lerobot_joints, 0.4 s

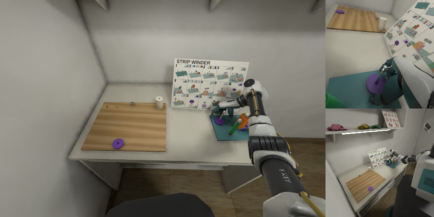R joints 47 35 54 68 -102 -52, 511 -407 27, -28 24 -93, 67 74 -1, 47, tips 15 3 124, 15 86 125, 6 43 68, -10 42 59, -22 41 55. Torso joints 317. Base. Head -8 43. Camera 101 -17 598, 68 -10 -72, -14 -99 0
{"j1.pos": 46.8, "j2.pos": 35.4, "j3.pos": 53.7, "j4.pos": 67.7, "j5.pos": -101.7, "j6.pos": -51.8, "grip.pos": 49, "thumb_x.pos": 14.8, "thumb_y.pos": 2.8, "thumb_z.pos": 124.1, "index_x.pos": 15.3, "index_y.pos": 85.8, "index_z.pos": 125.1, "middle_x.pos": 6.2, "middle_y.pos": 43.4, "middle_z.pos": 67.6, "ring_x.pos": -10.1, "ring_y.pos": 41.9, "ring_z.pos": 59.1, "little_x.pos": -22.2, "little_y.pos": 40.6, "little_z.pos": 54.8, "t1.pos": 317.2, "forward.pos": 0.0, "left.pos": 0.0, "turn_left.pos": 0.0, "pan.pos": -8.1, "tilt.pos": 43.1}

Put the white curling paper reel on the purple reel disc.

{"j1.pos": 46.8, "j2.pos": 36.9, "j3.pos": 59.0, "j4.pos": 70.0, "j5.pos": -104.4, "j6.pos": -47.0, "grip.pos": 43, "thumb_x.pos": 14.8, "thumb_y.pos": 8.0, "thumb_z.pos": 124.1, "index_x.pos": 15.3, "index_y.pos": 85.9, "index_z.pos": 125.2, "middle_x.pos": 6.2, "middle_y.pos": 43.6, "middle_z.pos": 73.0, "ring_x.pos": -10.1, "ring_y.pos": 41.0, "ring_z.pos": 64.0, "little_x.pos": -21.0, "little_y.pos": 38.9, "little_z.pos": 59.5, "t1.pos": 317.3, "forward.pos": -0.1, "left.pos": 0.1, "turn_left.pos": 0.0, "pan.pos": -8.1, "tilt.pos": 43.1}
